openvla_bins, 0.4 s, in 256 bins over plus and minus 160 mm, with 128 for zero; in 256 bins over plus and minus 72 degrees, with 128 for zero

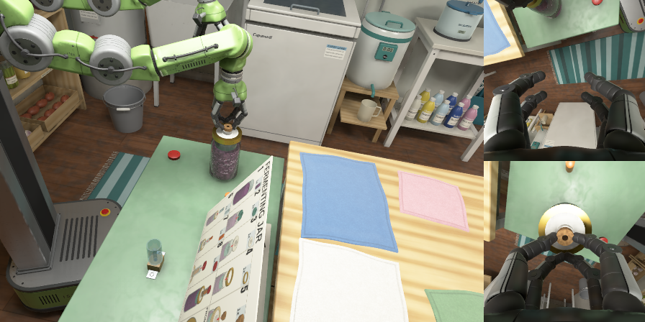R -46 -118 1040, -11 74 66, -96 10 -26, 18, tips 19 -16 146, 18 19 146, -18 5 146, -18 -5 146. L -82 -362 1104, 13 78 62, -91 -16 39, 60, tips 18 38 147, 18 -37 146, -18 -37 146, -18 37 146. Base. Camera 802, 11 -74 -66

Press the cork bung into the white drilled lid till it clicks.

132 128 128 126 144 142 7 128 128 128 128 128 128 128 128 128 128 128 128 128 128 128 128 128 128 122 128 128 128 128 128 128 128 128 128 128 128 128 128 128 128
